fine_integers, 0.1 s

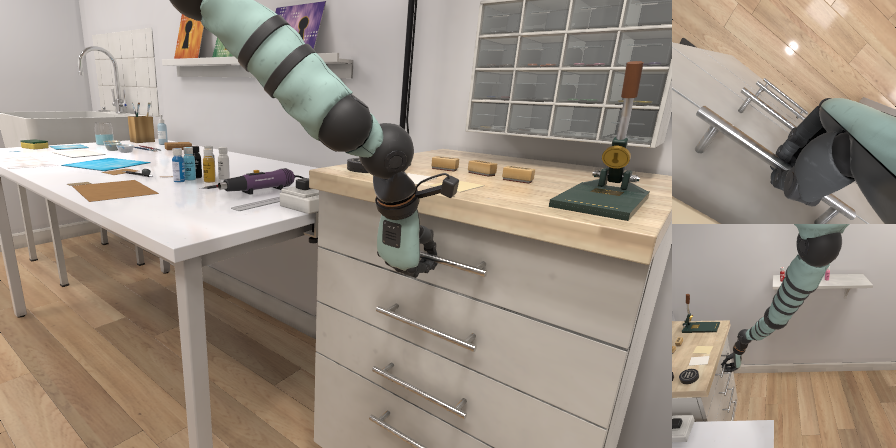R 533 -168 30, 81 38 -44, -40 -19 -90, 0, tips 15 40 123, 21 52 125, 5 50 125, -11 54 122, -30 55 109. Base. Camera 86 -742 301, 40 87 -29, 91 -41 3
53301,-16816,2980,-17745,11244,-7022,0,1473,3951,12312,2080,5156,12514,500,4955,12464,-1138,5409,12181,-2973,5500,10948,0,0,0

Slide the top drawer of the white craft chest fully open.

52795,-17158,3079,-17690,11352,-7053,0,1919,7040,10704,1880,3161,11615,500,4179,12048,-1138,4809,11981,-2958,5130,10875,-14,-11,-1
